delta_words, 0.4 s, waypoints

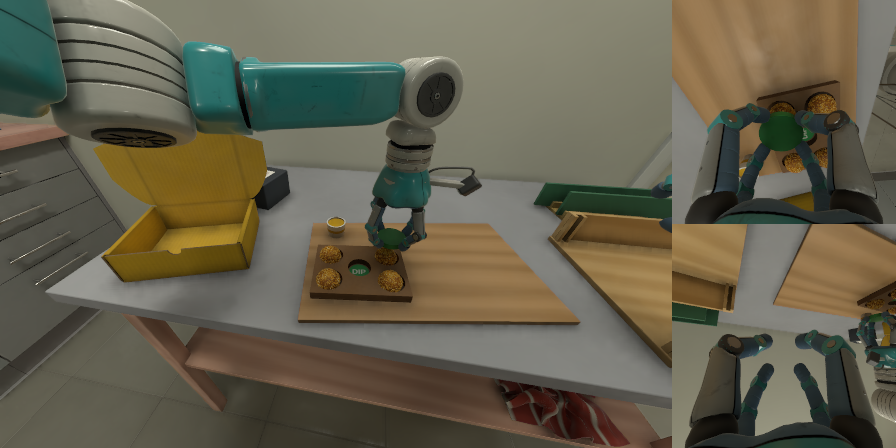R 398 131 222, -24 64 73, -81 -54 21, 38, tips 0 -26 123, 25 0 123, 0 26 123, -26 0 123. L 98 241 301, 0 100 -1, 49 0 -87, 44, tips 0 25 123, 29 0 122, 0 -32 122, -28 0 123. Base. Head 17 35. Camera 320, 0 58 81, 100 0 0

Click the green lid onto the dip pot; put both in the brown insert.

R right 0 open 1t500500500i499500499m500500500r500500499 L left 58 up 1 away 58 cw 18 close 15t500492497i487501496m501510498r512501496 B500500500
